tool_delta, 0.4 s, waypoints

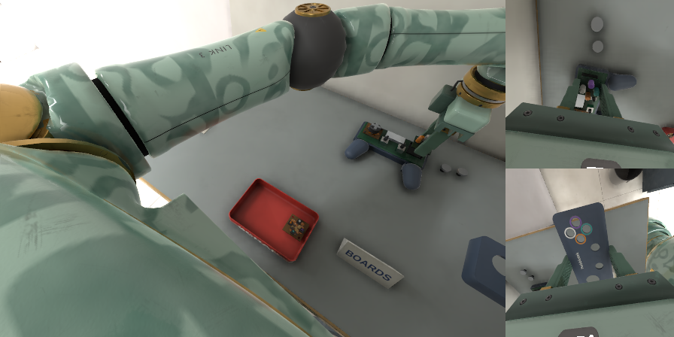R 343 290 3, -1 100 0, -61 -1 -79, 65. L 358 347 277, 0 100 0, -59 0 -81, 36. Base. Head 42 58. Camera 396, 0 85 53, 100 0 0

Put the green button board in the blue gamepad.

R500500500500500500490 L499498502501500500495 B500500500 E500500
